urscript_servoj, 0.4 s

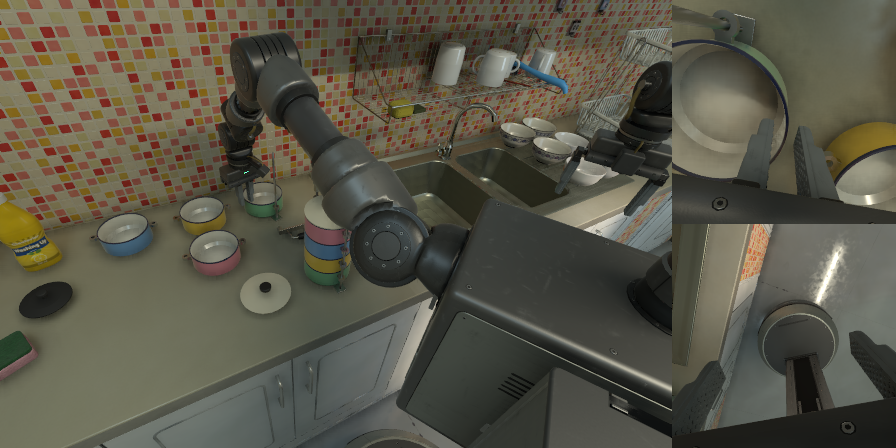R joints 151 -6 -134 99 -27 53 -158, 457 -6 322, 0 0 -100, 0 -100 0, 110. L joints -40 124 -41 77 -3 38 6, 308 782 59, 0 0 -100, -96 28 0, 20. Torso joints 724. Base. Camera -256 186 678, 67 34 -66, 51 -86 7
servoj([2.6441, -0.1128, -2.3464, 1.7309, -0.4670, 0.9232, -2.7607]) # right
rq_move(0) # right
servoj([-0.7048, 2.1578, -0.7236, 1.3363, -0.0582, 0.6704, 0.1092]) # left
rq_move(209) # left
set_torso([0.724])
set_base([0.000, 0.000, 0.0000])

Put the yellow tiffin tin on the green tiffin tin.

servoj([2.6446, -0.1134, -2.3454, 1.7310, -0.4671, 0.9233, -2.7598]) # right
servoj([-0.5711, 2.1790, -0.7931, 1.3650, -0.1358, 0.7102, 0.2352]) # left
rq_move(172) # left
set_base([0.000, 0.000, 0.0002])
